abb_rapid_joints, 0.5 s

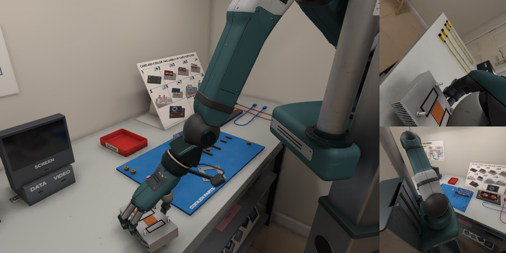R joints -99 44 113 -17 -24, -28 550 48, 23 13 -97, -47 88 0, 64, tips 15 8 124, 21 87 125, 4 87 126. Torso joints 714. Base. Camera -455 542 478, 89 -17 -43, -19 -98 2
MoveAbsJ [-99.1,44.3,113.0,-17.1,-24.2], vmax, fine, tool0;
g_MoveTo 64.0;
Set_thumb [15.3,7.9,124.4];
Set_index [21.4,86.6,125.5];
Set_middle [3.8,87.1,125.6];
Set_torso [714.5];
Set_base [0.0,0.0,0.0];

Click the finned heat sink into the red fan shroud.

MoveAbsJ [-99.3,36.2,114.7,-10.8,-24.1], vmax, fine, tool0;
g_MoveTo 49.0;
Set_thumb [16.9,38.2,119.5];
Set_index [20.9,67.9,123.7];
Set_middle [3.9,75.4,124.2];
